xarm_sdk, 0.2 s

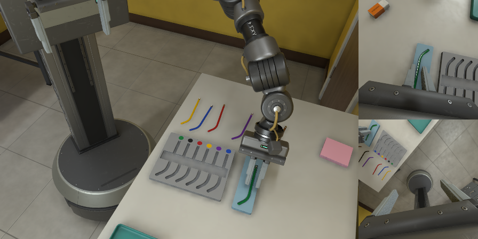R 452 -72 1187, 0 0 -100, 0 -100 0, 110. L 755 200 832, 29 -40 -87, -81 -59 1, 16. Camera 1006 -189 1514, -57 37 -73, 54 84 0
right.set_servo_cartesian([451.7, -72.0, 1186.7, 180.0, 0.0, 0.1])
right.set_gripper_position(850)
left.set_servo_cartesian([754.9, 199.9, 832.5, 179.6, -29.6, -53.7])
left.set_gripper_position(124)

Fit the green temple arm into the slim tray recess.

right.set_servo_cartesian([451.5, -71.9, 1186.9, 180.0, 0.0, 0.1])
left.set_servo_cartesian([744.2, 199.8, 871.3, 179.7, -29.6, -53.7])
left.set_gripper_position(248)
